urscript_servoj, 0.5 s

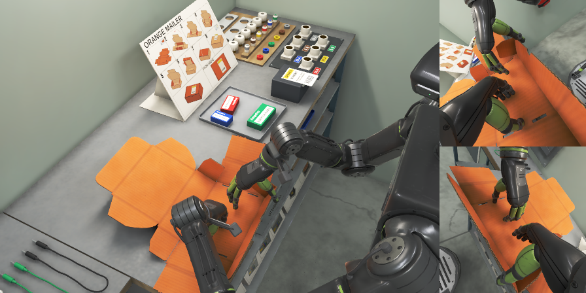R joints 28 16 -37 118 25 -102 21, 406 -57 870, -15 -8 -99, 87 47 -17, 95, tips 16 -10 123, 21 100 125, 4 100 125, -12 101 122, -27 99 105. L joints 43 28 -47 91 74 -75 -44, 463 65 837, 1 -1 -100, -7 100 -1, 57, tips 15 -10 124, 21 -82 125, 4 -82 125, -12 -83 122, -28 -85 109. Torso joints 423. Base. Camera 119 696 1797, 34 -66 -67, -89 -46 0
servoj([0.4909, 0.2747, -0.6541, 2.0587, 0.4424, -1.7747, 0.3617]) # right
rq_move(2) # right
set_thumb([0.016, -0.010, 0.123]) # right
set_index([0.021, 0.100, 0.125]) # right
set_middle([0.004, 0.100, 0.125]) # right
set_ring([-0.012, 0.101, 0.122]) # right
set_little([-0.027, 0.099, 0.105]) # right
servoj([0.7482, 0.4884, -0.8271, 1.5864, 1.2899, -1.3045, -0.7730]) # left
rq_move(104) # left
set_thumb([0.015, -0.010, 0.124]) # left
set_index([0.021, -0.082, 0.125]) # left
set_middle([0.004, -0.082, 0.125]) # left
set_ring([-0.012, -0.083, 0.122]) # left
set_little([-0.028, -0.085, 0.109]) # left
set_torso([0.423])
set_base([0.000, 0.000, 0.0000])

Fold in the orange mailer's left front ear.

servoj([0.6781, 0.2192, -0.7385, 1.7743, 0.6163, -1.9231, 0.3865]) # right
rq_move(40) # right
set_thumb([0.014, -0.004, 0.125]) # right
set_middle([0.004, 0.099, 0.125]) # right
set_ring([-0.012, 0.100, 0.122]) # right
set_little([-0.028, 0.101, 0.105]) # right
servoj([0.7329, 0.4880, -0.8335, 1.5693, 1.2860, -1.2932, -0.7934]) # left
rq_move(111) # left
set_thumb([0.015, -0.012, 0.124]) # left
set_index([0.021, -0.081, 0.125]) # left
set_middle([0.004, -0.082, 0.126]) # left
set_ring([-0.012, -0.082, 0.121]) # left
